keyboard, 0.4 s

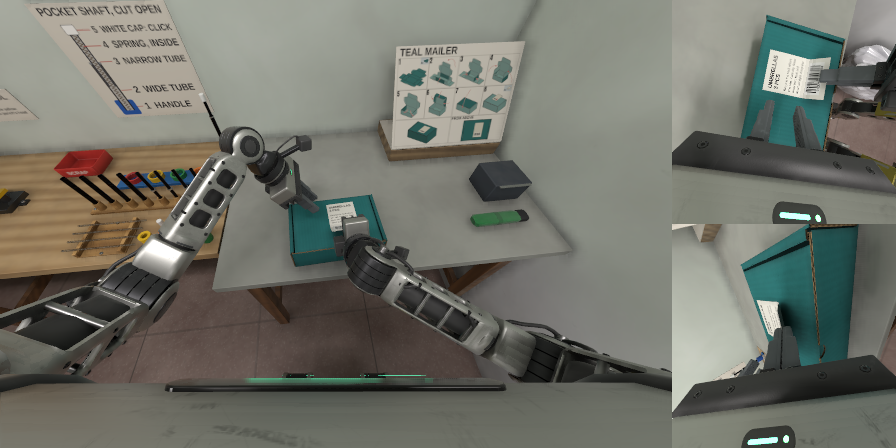R 30 462 307, -13 61 78, 10 79 -60, 0. L -58 422 361, 52 85 9, 17 0 -99, 28. Base. Head 0 55. Camera 1325, 0 82 57, 100 0 0

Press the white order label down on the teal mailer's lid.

R> f6
